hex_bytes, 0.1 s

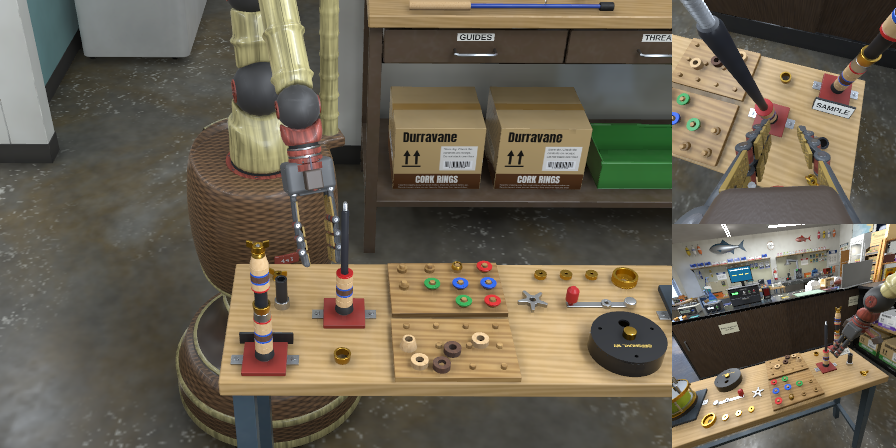R -29 1030 1320, 14 89 -43, -95 0 -32, 43. Base. Camera 1153, 0 59 81, 100 0 0

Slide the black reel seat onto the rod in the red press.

7D38B98087EA7F9842ACC800800800
